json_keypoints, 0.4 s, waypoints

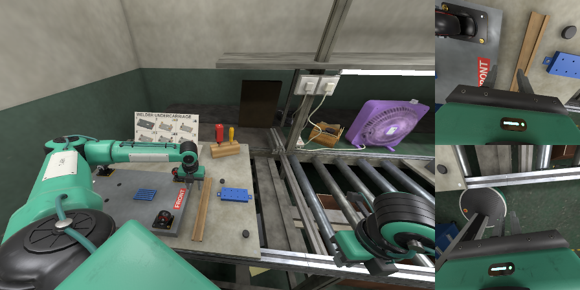R 382 -180 185, 0 0 -100, 51 -86 0, 13. L 433 354 76, 0 0 -100, 43 -90 0, 44. Base. Camera 115 32 643, 69 41 -59, 51 -86 0
{"right": {"points": [382.5, -179.5, 305.0, 374.1, -165.4, 185.0, 390.7, -193.7, 185.0]}, "left": {"points": [433.2, 354.0, 196.2, 446.7, 325.0, 76.3, 419.4, 382.6, 76.2]}, "base": [0.0, 0.0, 0.000]}

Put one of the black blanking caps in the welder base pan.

{"right": {"points": [382.3, -179.6, 304.8, 373.9, -165.4, 184.8, 390.5, -193.7, 184.8]}, "left": {"points": [576.4, 282.1, 172.1, 590.2, 252.9, 52.2, 563.0, 310.5, 52.0]}}
